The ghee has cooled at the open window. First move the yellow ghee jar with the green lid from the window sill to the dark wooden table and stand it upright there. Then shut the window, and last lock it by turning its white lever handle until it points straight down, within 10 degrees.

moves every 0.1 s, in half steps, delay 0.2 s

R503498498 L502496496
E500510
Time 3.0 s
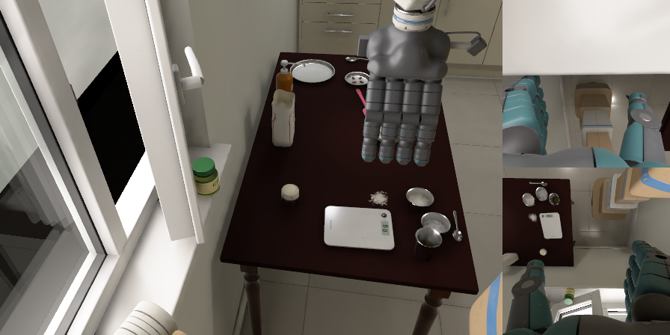C542 R556625417500600501482501402156t500404681i543593684m514593684r486593684l457593684e639562427 L453719328500600500519500598156t500597680i543407683m514407683r486407683l457407683e521679290

E499534
L503498498 E498563
E497583
E497581
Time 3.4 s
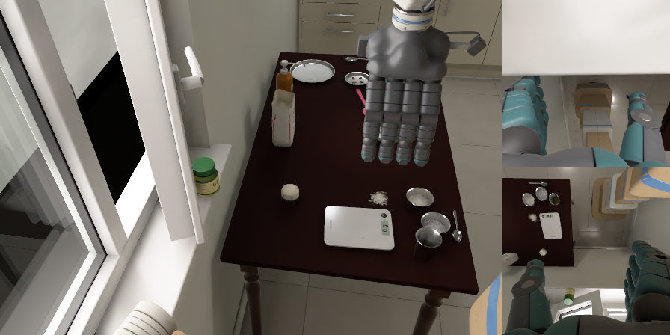C542 R556625417500600501482500402156t500404681i543593684m514593684r486593684l457593684e639562428 L453719328501600500519500598156t500597680i543407683m514407683r486407683l457407683e521679290

E498558
hold
hold
hold
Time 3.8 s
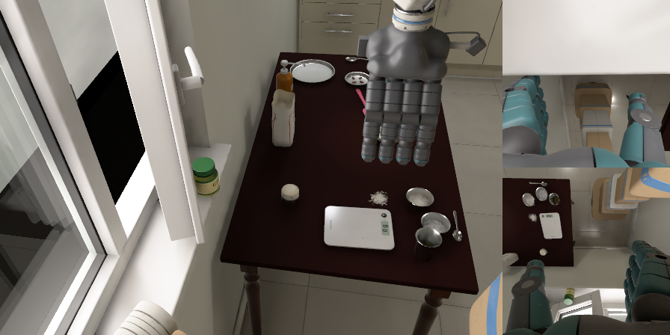C542 R556625417500600501482500402156t500404681i543593684m514593684r486593684l457593684e639562428 L453719328501600500519500598156t500597680i543407683m514407683r486407683l457407683e521679290

hold
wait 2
R493504495496502500500t500501500i500499500m500499500r500499500l500499500
R478512494487504501500t500507500i500493500m500493500r500493500l500493500
R455524494476510502500t500511500i500488500m500488500r500488500l500488500
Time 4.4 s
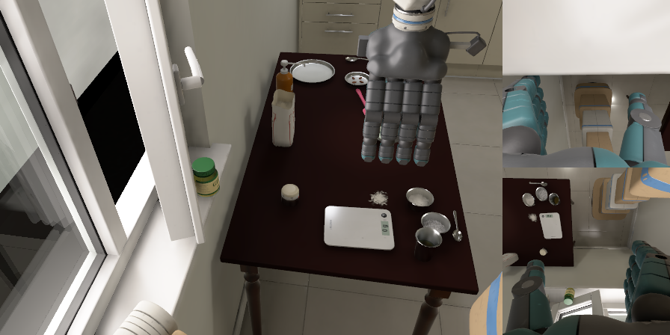C542 R556625417500600500482500402156t500404681i543593684m514593684r486593684l457593684e638562427 L453719328501600500519500598156t500597680i543407683m514407683r486407683l457407683e521679290

R434536494468514505500t500511500i500489500m500489500r500489500l500489500
R416550496457522506500t500510499i500489500m500489500r500489500l500489500
R407556496452530509500t500509499i500489500m500489500r500489500l500489500
R405560500448538510500t500509499i500490499m500490499r500490499l500490499
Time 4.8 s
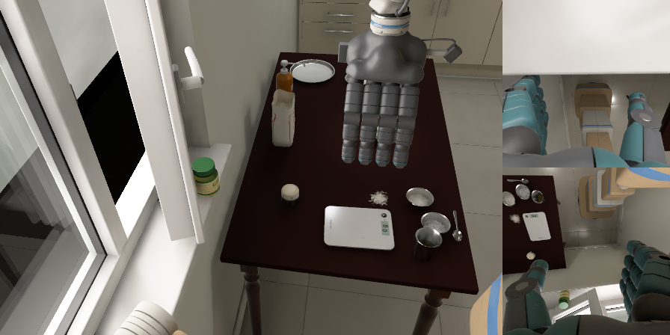C542 R546631416498599484476484404143t500413681i543582684m514582684r486582684l457582684e631562430 L453719328500600500519500598156t500597680i543407683m514407683r486407683l457407683e521679291

R408562501446544511500t500510499i500490499m500490499r500490499l500490499
R411562506444554512500t500511500i500489500m500489500r500489500l500489500
R416560510443560510500t500511500i500488500m500488500r500488500l500488500
R424556517443566506500t500511500i500488500m500488500r500488500l500488500
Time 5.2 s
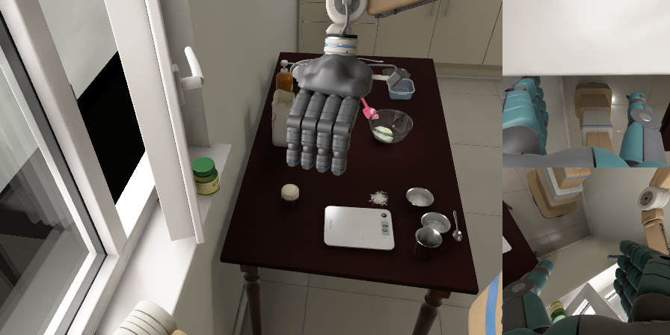C542 R525644415485585450455449426119t500424681i543569683m514569683r486569683l457569683e617568439 L453719329500600500519500598156t500597680i543407683m514407683r486407683l457407683e522679290

R432554522445572502500t500511500i500489500m500489500r500489500l500489500
R443550526447576496500t500511500i500495500m500495500r500495500l500495500
R454546529448578491500t500500499i500499500m500499500r500499500l500499500
R467538531450576485500t500505500i500497500m500497500r500497500l500497500
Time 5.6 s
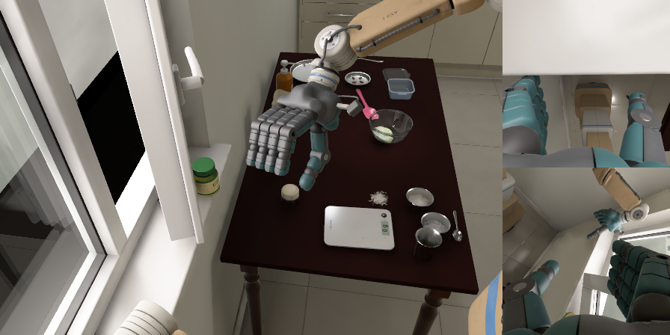C542 R506657419455559434434427480094t500436681i543555684m514555684r486555684l457555684e610578448 L453719329500600500519500598156t500597680i543407683m514407683r486407683l457407683e522679290

R477534532451574480500t500502500i500498500m500498500r500498500l500498500
R488530530456564477500t500505500
R496526525465552479500t500505500
R503516517475538485500t500506500i500497500m500497500r500497500l500497500
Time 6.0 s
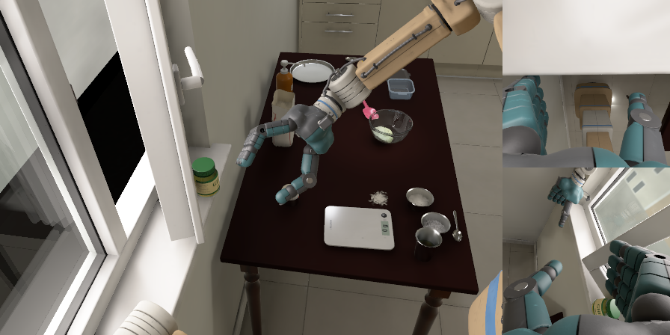C542 R496668427424542450435444551085t500441680i543552684m514552684r486552684l457552684e610586454 L453719328500600500519500598156t500597680i543407683m514407683r486407683l457407683e522679290

R508510509484526489500t500512500i500494500m500494500r500494500l500494500
R508500502491512493500t500502500i500499500m500499500r500499500l500499500
Rt500499500i500502500m500502500r500502500l500502500
R506492499
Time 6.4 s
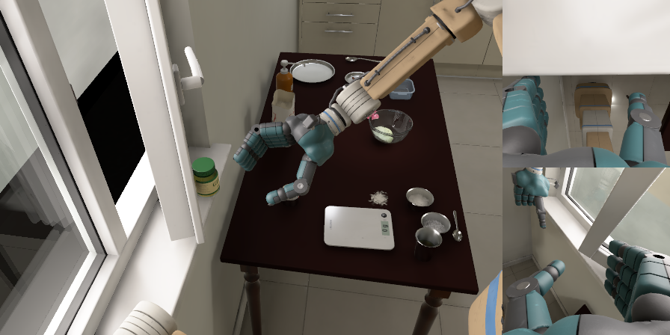C542 R494672431418543462446460574077t500447681i543549684m514549684r486549684l457549684e612588455 L453719328501600500519500598156t500597680i543407683m514407683r486407683l457407683e522679290

hold
hold
R507492500502502499500
R505488509501504502500
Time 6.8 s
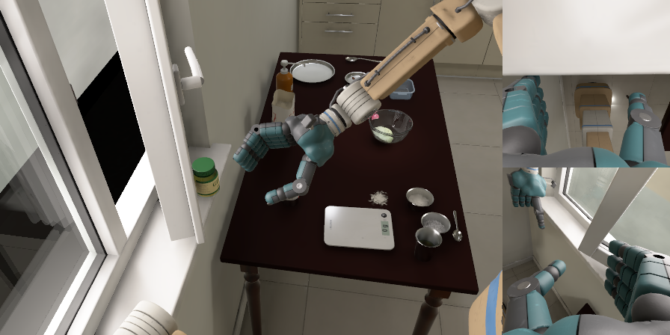C542 R494672431418543463446462575078t500447681i543551684m514551684r486551684l457551684e611587454 L453719328501600500519500598156t500597680i543407683m514407683r486407683l457407683e522679290

R504484519502506503500
R502482531502510503500
R501478541500512504500
R500476551501516506500
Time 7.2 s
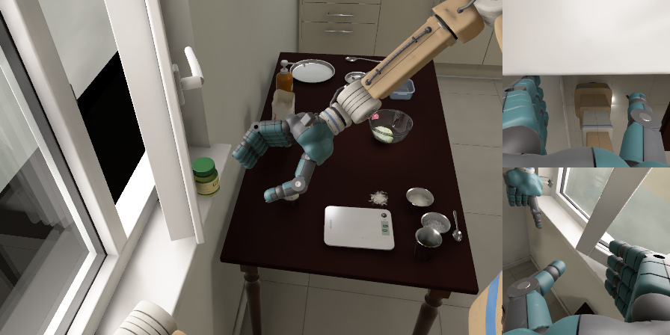C542 R494671433416542465448461576079t500446680i543551684m514551684r486551684l457551684e613589456 L453719328501600500519500598156t500597680i543407683m514407683r486407683l457407683e522679290

R499476558501518506500
R502478563500520507500
R504480567497522506500
R507486568496524505500e535560521
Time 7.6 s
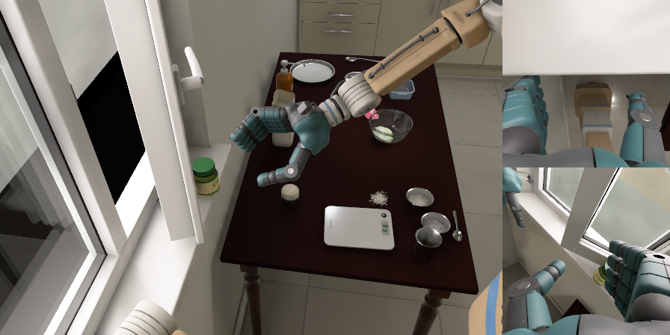C542 R491668446411539477460458582079t500446680i543551684m514551684r486551684l457551684e622599461 L453719329501600500519500598156t500597680i543407683m514407683r486407683l457407683e522679290

R509492567495524503500e535574521
R513500562492524502500e533584518
R512508556489524502500e529594518
R509516543487520501500
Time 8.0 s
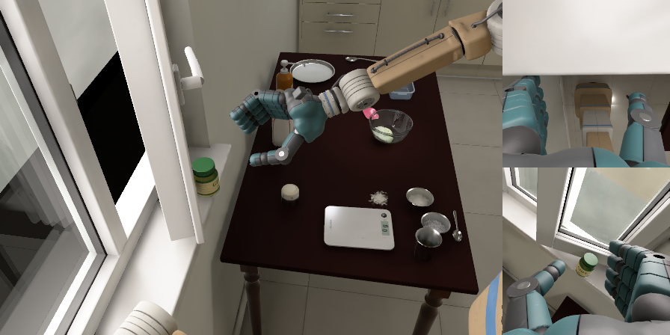C542 R489668462407536491476461589079t500446680i543551684m514551684r486551684l457551684e630614465 L453719328501600500519500598156t500597680i543407683m514407683r486407683l457407683e522679290

R507526531486518499500
R503532517485516497500
R498538508484514496500
R492540498483512494500
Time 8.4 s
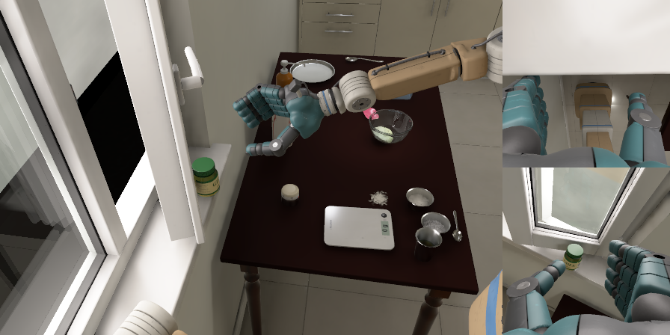C542 R489673473407536500489471595079t500446680i543551684m514551684r486551684l457551684e633633467 L453719329501600500519500598156t500597680i543407683m514407683r486407683l457407683e522679290

R486542487480508493500
R483540480483504494500
R484538472484502493500
R485530470485502495500
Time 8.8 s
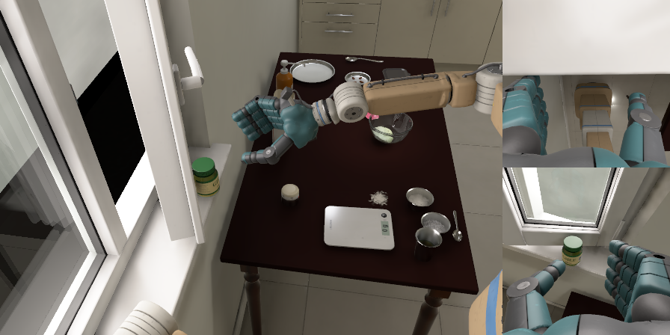C542 R486682474408540502495484599079t500446680i543551684m514551684r486551684l457551684e631649466 L453719328500600500519500598156t500597680i543407683m514407683r486407683l457407683e522679290

R485526470485500495500
R488522472490498494500
R490514476494498497500
R494506482495500499500
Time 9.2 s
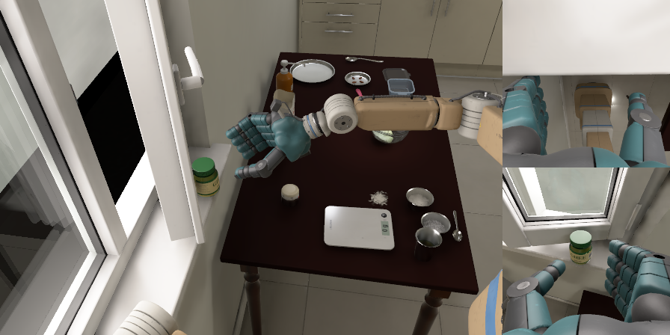C542 R481692467410544497495497600079t500446680i543551684m514551684r486551684l457551684e624667462 L453719328500600500519500598156t500597680i543407683m514407683r486407683l457407683e522679290

R498502489
hold
hold
hold
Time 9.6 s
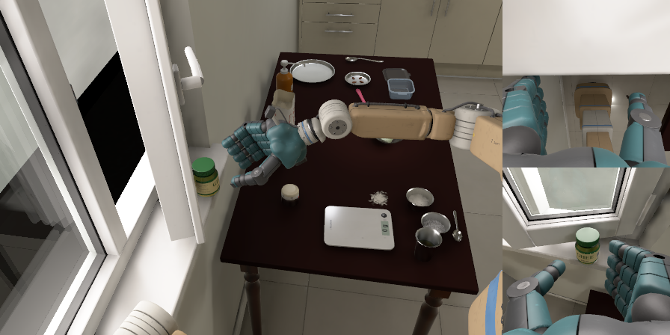C542 R480694464411545495495500600079t500446680i543551684m514551684r486551684l457551684e622670461 L453719328501600500519500598156t500597680i543407683m514407683r486407683l457407683e522679290

hold
R505494497
R507490496
hold
hold
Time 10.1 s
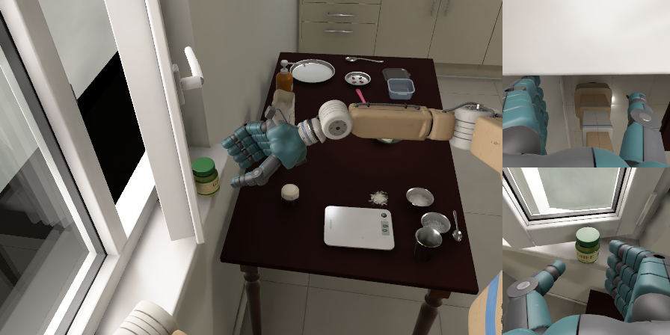C542 R480694464411545495495500600079t500446680i543551684m514551684r486551684l457551684e623670461 L453719328501600500519500598156t500597680i543407683m514407683r486407683l457407683e522679290

hold
hold
R496496498
R486498499
R472500500
